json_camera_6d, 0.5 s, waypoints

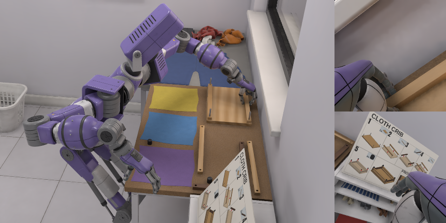R -88 243 1496, -4 85 53, 94 21 -26, 96, tips 15 -12 123, 21 106 124, 4 106 125, -13 107 122. L 424 -49 2305, 3 85 52, -100 -3 10, 22, tips 15 -27 125, 23 -64 126, 6 -64 125, -10 -40 65. Base. Camera 1209, 3 -85 -53
{"right": {"position": [-0.088, 0.243, 1.496], "rotation": [0.333, -0.491, 0.805, 0.942, 0.205, -0.264], "gripper": 0.096, "thumb": [0.015, -0.012, 0.123], "index": [0.021, 0.106, 0.124], "middle": [0.004, 0.106, 0.125], "ring": [-0.013, 0.107, 0.122]}, "left": {"position": [0.424, -0.049, 2.305], "rotation": [-0.096, 0.521, -0.848, -0.995, -0.027, 0.096], "gripper": 0.022, "thumb": [0.015, -0.027, 0.125], "index": [0.023, -0.064, 0.126], "middle": [0.006, -0.064, 0.125], "ring": [-0.010, -0.040, 0.065]}, "base": [0.000, 0.000, 0.000]}

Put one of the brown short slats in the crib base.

{"right": {"position": [-0.088, 0.243, 1.496], "rotation": [0.332, -0.491, 0.805, 0.942, 0.205, -0.264], "gripper": 0.096, "thumb": [0.015, -0.012, 0.123], "index": [0.021, 0.106, 0.124], "middle": [0.004, 0.106, 0.125], "ring": [-0.013, 0.107, 0.122]}, "left": {"position": [0.424, -0.049, 2.305], "rotation": [-0.096, 0.521, -0.848, -0.995, -0.027, 0.096], "gripper": 0.037, "thumb": [0.015, -0.020, 0.125], "index": [0.023, -0.073, 0.126], "middle": [0.006, -0.072, 0.126], "ring": [-0.010, -0.040, 0.066]}, "base": [0.000, 0.000, 0.000]}
